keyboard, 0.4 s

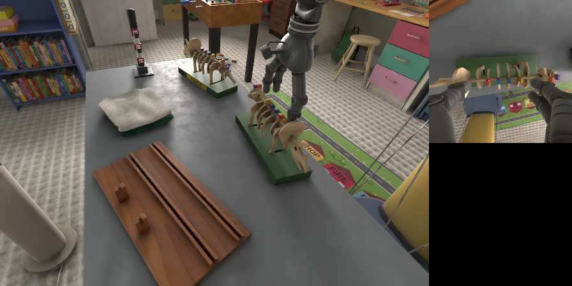R 186 333 541, -2 100 7, -18 -8 98, 120, tips 0 -72 177, 15 71 178, -15 70 178. Camera 500, 1 67 74, 100 -2 0

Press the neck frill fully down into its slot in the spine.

> a2 r1 w8 thumb 0 2 0
